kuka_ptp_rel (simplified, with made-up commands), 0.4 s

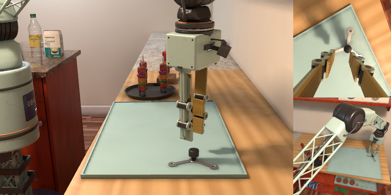R joints 38 55 67 1 59 -3, 801 -598 972, -1 2 -100, -58 -82 -1, 42. Torso joints 159. Base. Camera 744 -1412 1308, -7 95 -30, 100 6 -3

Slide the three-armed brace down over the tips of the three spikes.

PTP_REL {A1 0.27, A2 1.38, A3 -2.42, A4 -0.42, A5 1.24, A6 0.60}
